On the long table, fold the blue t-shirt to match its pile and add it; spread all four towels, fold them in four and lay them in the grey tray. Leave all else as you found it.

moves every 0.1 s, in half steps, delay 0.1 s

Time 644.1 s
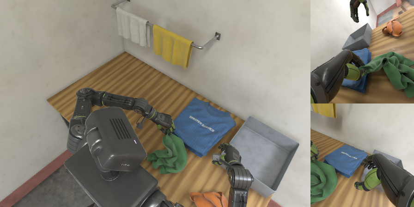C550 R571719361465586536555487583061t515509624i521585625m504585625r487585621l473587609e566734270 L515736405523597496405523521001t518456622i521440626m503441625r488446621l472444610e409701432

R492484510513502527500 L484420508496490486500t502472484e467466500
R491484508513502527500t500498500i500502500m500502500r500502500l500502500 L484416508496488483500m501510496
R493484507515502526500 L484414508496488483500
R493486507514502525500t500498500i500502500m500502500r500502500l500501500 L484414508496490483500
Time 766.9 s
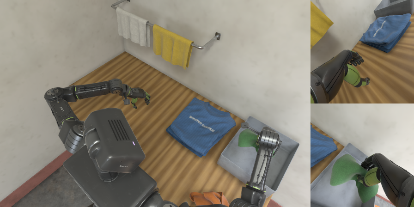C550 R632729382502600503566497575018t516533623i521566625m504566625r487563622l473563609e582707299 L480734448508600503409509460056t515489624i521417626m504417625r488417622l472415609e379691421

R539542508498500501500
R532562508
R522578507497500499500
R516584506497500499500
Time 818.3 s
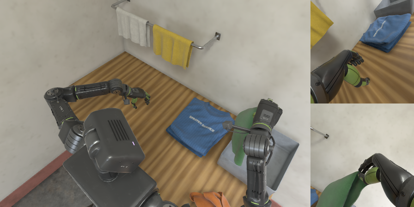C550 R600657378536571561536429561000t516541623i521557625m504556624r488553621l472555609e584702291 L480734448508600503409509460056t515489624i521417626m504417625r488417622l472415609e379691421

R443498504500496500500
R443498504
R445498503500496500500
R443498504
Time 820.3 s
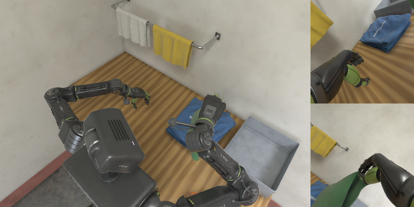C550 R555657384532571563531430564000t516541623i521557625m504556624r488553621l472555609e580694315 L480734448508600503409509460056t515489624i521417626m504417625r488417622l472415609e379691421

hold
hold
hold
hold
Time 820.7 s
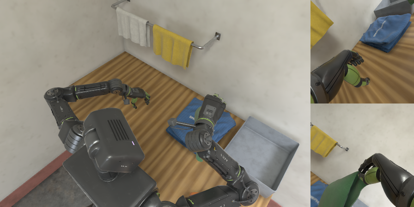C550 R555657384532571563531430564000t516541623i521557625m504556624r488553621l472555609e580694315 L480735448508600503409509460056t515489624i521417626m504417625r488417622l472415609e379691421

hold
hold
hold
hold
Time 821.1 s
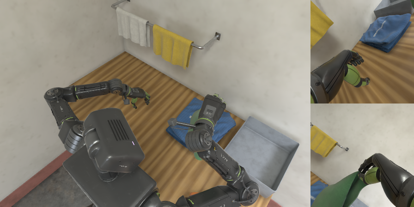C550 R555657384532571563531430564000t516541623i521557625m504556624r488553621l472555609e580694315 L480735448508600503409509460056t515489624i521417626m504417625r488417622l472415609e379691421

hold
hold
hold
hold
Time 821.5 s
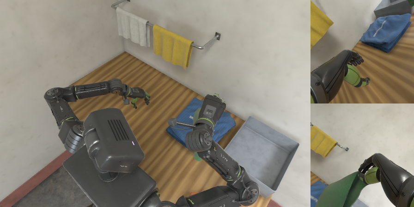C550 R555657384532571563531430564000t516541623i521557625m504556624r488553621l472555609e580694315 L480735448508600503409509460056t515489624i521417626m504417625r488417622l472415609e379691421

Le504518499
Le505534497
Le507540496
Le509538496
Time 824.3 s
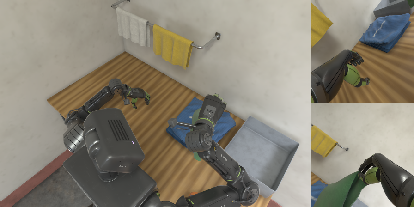C550 R555657384532571563531430564000t516541623i521557625m504556624r488553621l472555609e580694315 L480735448508600503409508460056t515489624i521417626m504417625r488417622l472415609e394727413

hold
hold
hold
hold
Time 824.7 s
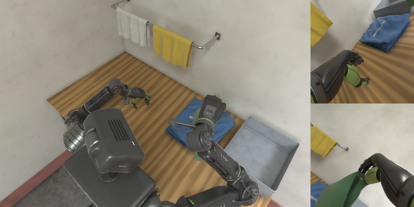C550 R555657384532571563531430564000t516541623i521557625m504556624r488553621l472555609e580694315 L480735448508600503409508460056t515489624i521417626m504417625r488417622l472415609e394727413

hold
hold
hold
hold
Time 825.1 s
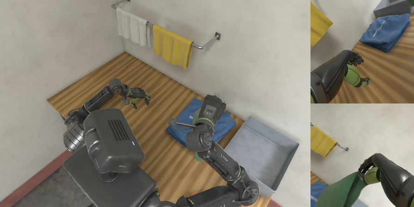C550 R555657384532571563531430564000t516541623i521557625m504556624r488553621l472555609e580694315 L480735448508600503409508460056t515489624i521417626m504417625r488417622l472415609e394727413

R495496503501498502500 L498488494502502492500t500499500i500501500m500501500r500501500
R490494511503496501500 L498480489505506485500i500500499m500501500r500502500l500501500
R485492514502496499500 L496474486505510482500t500494500i500502500
R485492517502496499500 L495472484506510480500t500498500i500502500m500502500r500502500l500502500
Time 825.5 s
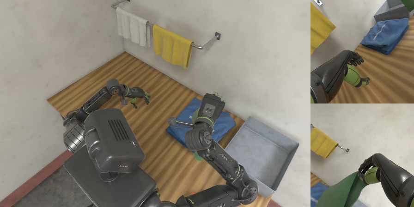C550 R553656387530570564530429564000t516541623i521557625m504556624r488553621l472555609e580694317 L480730446519598506408520465053t515486624i521418625m504418625r488418622l472416609e392728410

R483490521502496499500 L495468482507510474500t500495500i500503500l500501500
R481490522504494499500 L497466481507512471500t499500500m500502500r500502500l500502500
R479488523504494499500 L496462479509514470500t500496500i500502500l500501500
R480490525502494499500 L496460479509514470500t499500500i501500500r500502500l500502500
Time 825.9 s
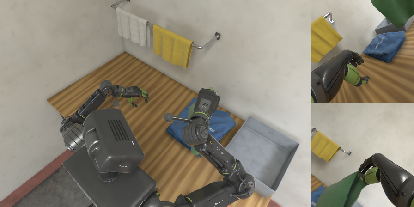C550 R549655392528569567527428563000t516541623i521557625m504556624r488553621l472555609e577693322 L479724443537592509411538474048t515484624i521421625m504420625r488420622l472418609e388733403

R479488526503494498500m500498500 L496462479506514470500t500495500i500503500m500501500l500501500
R479490523504494499500 L495464482507514471500t500501500i500501500l500502500
R484490520503494501500 L495468484507512474500t500496500i500503500m500502500r500501500l500501500
R485490517503494501500m500498499r500499500 L496472483506510477500t500501500i500501500m500501500r500501500l500501500
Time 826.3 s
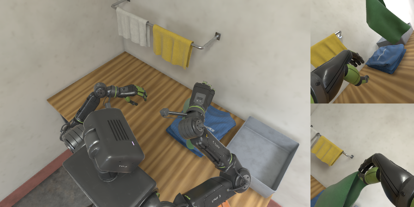C550 R545653398525568569524426563000t516541623i521557625m504556625r488553621l472555609e575692326 L479716440557582509420558485045t515482624i521423625m504421625r488421622l472420609e389738397

R487492513t500509497l500499500 L497476485506510480500t500501500m500502500
R489494512502498499500 L498480487505508485500
R494496506502498499500 L500486493502504492500
Ri499493498
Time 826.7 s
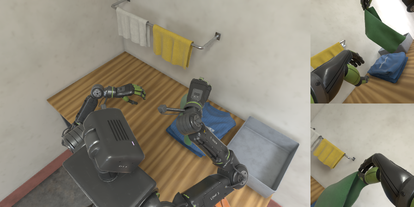C550 R543652402524567570522426563000t516542623i521557625m504556624r488552621l472554609e574692328 L479712438566574508426567491044t515483624i521424625m504423625r488422622l472420609e391741394

hold
hold
R499498496i500492497m500497499
hold
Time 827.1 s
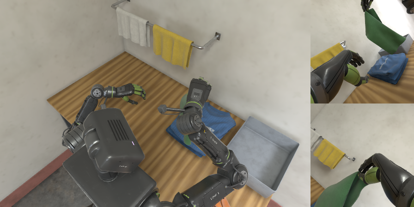C550 R543652402524567570522426563000t516541623i521557625m504556624r488552621l472554609e574692328 L479712438566574508426567491044t515483624i521424625m504423625r488422622l472420609e391741394

B500501500
B498507500
B495517500
B492527500
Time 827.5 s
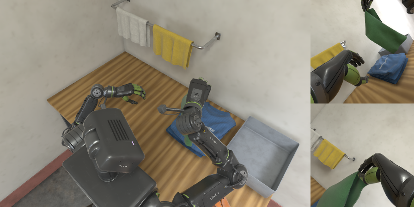C550 R540652403524567571523425563000t516541623i521557625m504555624r488552621l472554609e571692330 L476712439566575508426566491044t515483624i521424625m504423625r488422622l472420609e388741395

B489536500
B486544501
B485550501
B484554500
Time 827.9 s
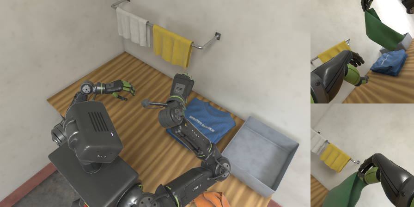C550 R519652412524567571522425563000t516541623i521557625m504555624r488552621l472554609e553692338 L456712448566574508426567491044t515483624i521424625m504423625r488422622l472420609e370741403

B483557500
B482558500
B482557500
L498498497 B483554500
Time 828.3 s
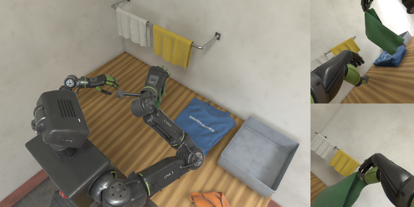C550 R498652422524567570522426563000t516541623i521557625m504555624r488552621l472554609e530692349 L435712458566574508426567491044t515483624i521424625m504423625r488422622l472420609e347741414

B485552501
B487545501
B488538500
B491529500
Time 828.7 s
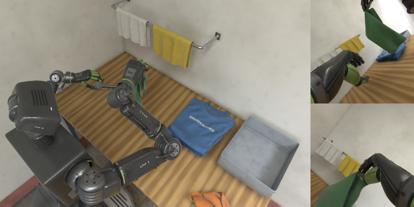C550 R477652432524567570522426563000t516541623i521557625m504555624r488552621l472554609e511692357 L414712468566574508426567491044t515483624i521424625m504423625r488422622l472420609e328741422

B494521500
B497511500
hold
hold
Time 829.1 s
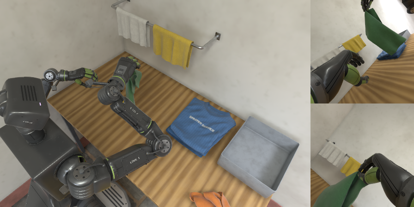C550 R474652433524567571522426563000t516541623i521557625m504555624r488552621l472554609e505692359 L410712469566574508426567491044t515483624i521424625m504423625r488422622l472420609e322741425

hold
hold
hold
hold
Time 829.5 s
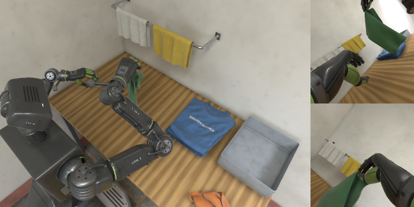C550 R474652433524567570522426563000t516541623i521557625m504555624r488552621l472554609e505692360 L410712469566574508426567491044t515483624i521424625m504423625r488422622l472420609e322741425

hold
hold
R502498496
hold
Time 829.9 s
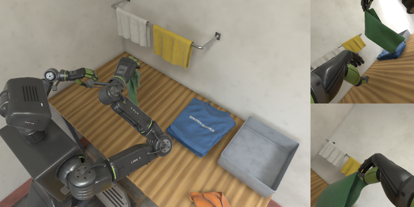C550 R474652433524567571522426563000t516541623i521557625m504555624r488552621l472554609e505692360 L410712469566574508426567491044t515483624i521424625m504423625r488422622l472420609e322741425

hold
hold
hold
hold
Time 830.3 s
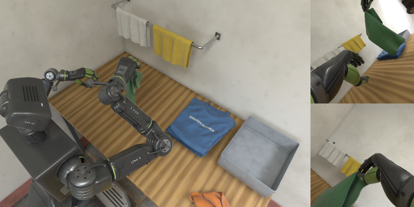C550 R474652433524567570522426563000t516541623i521557625m504555624r488552621l472554609e505692360 L410712469566574508426567491044t515483624i521424625m504423625r488422622l472420609e322741425

hold
hold
R499498496
hold
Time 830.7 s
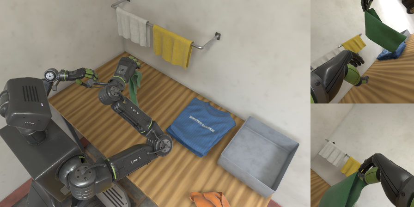C550 R474652433524567570522426563000t516541623i521557625m504555624r488552621l472554609e505692360 L410712469566574508426567491044t515483624i521424625m504423625r488422622l472420609e322741425

hold
hold
hold
hold
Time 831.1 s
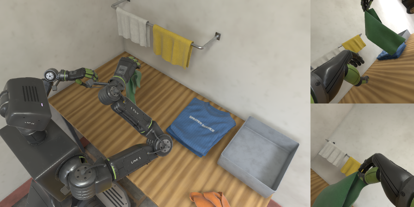C550 R474652433524567570522426563000t516541623i521557625m504555624r488552621l472554609e505692360 L410712469566574508426567491044t515483624i521424625m504423625r488422622l472420609e322741425

hold
hold
hold
hold
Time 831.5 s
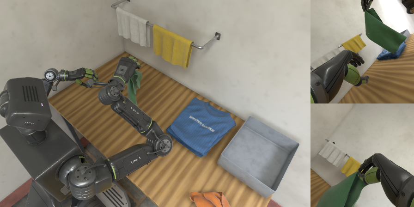C550 R474652433524567571522426563000t516541623i521557625m504555624r488552621l472554609e505692360 L410712469566574508426567491044t515483624i521424625m504423625r488422622l472420609e322741425

hold
hold
hold
hold
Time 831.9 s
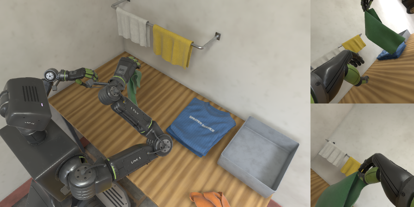C550 R474652433524567571522426563000t516541623i521557625m504555624r488552621l472554609e505692360 L410712469566574508426567491044t515483624i521424625m504423625r488422622l472420609e322741425

hold
hold
hold
hold
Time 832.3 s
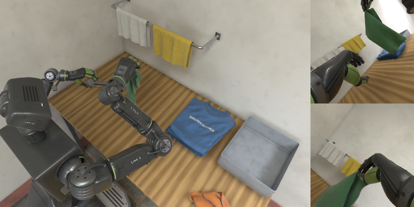C550 R474652433524567571522426563000t516541623i521557625m504555624r488552621l472554609e505692360 L410712469566574508426567491044t515483624i521424625m504423625r488422622l472420609e322741425

hold
hold
hold
hold
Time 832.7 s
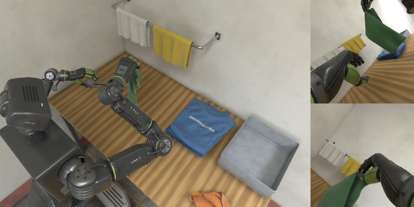C550 R474652433524567571522426563000t516541623i521557625m504555624r488552621l472554609e505692360 L410712469566574508426567491044t515483624i521424625m504423625r488422622l472420609e322741425

hold
hold
hold
hold
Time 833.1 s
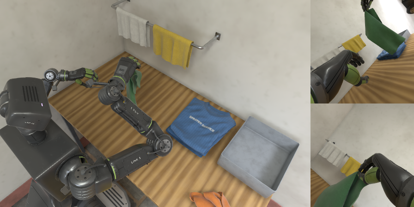C550 R474652433524567571522426563000t516541623i521557625m504555624r488552621l472554609e505692360 L410712469566574508426567491044t515483624i521424625m504423625r488422622l472420609e322741425

hold
hold
hold
hold
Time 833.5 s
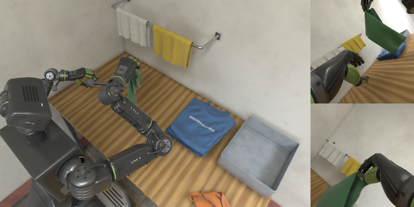C550 R474652433524567571522426563000t516541623i521557625m504555624r488552621l472554609e505692360 L410712469566574508426567491044t515483624i521424625m504423625r488422622l472420609e322741425

hold
hold
hold
hold
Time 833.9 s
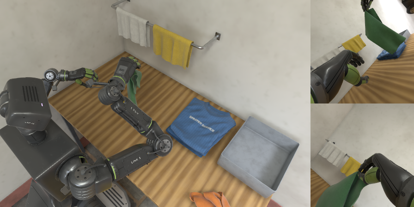C550 R474652433524567571522426563000t516541623i521557625m504555624r488552621l472554609e505692360 L410712469566574508426567491044t515483624i521424625m504423625r488422622l472420609e322741425

hold
hold
hold
hold
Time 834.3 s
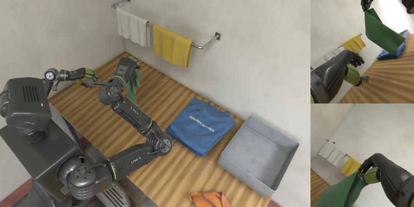C550 R474652433524567571522426563000t516541623i521557625m504555624r488552621l472554609e505692360 L410712469566574508426567491044t515483624i521424625m504423625r488422622l472420609e322741425

hold
hold
hold
hold
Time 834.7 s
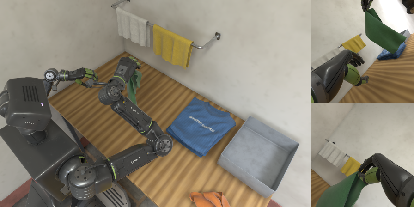C550 R474652433524567571522426563000t516541623i521557625m504555624r488552621l472554609e505692360 L410712469566574508426567491044t515483624i521424625m504423625r488422622l472420609e322741425

hold
hold
hold
hold
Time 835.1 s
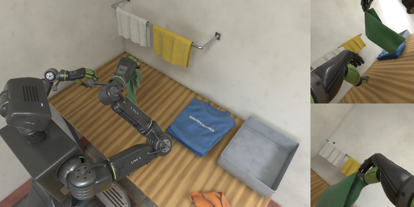C550 R474652433524567571522426563000t516541623i521557625m504555624r488552621l472554609e505692360 L410712469566574508426567491044t515483624i521424625m504423625r488422622l472420609e322741425

hold
hold
hold
hold
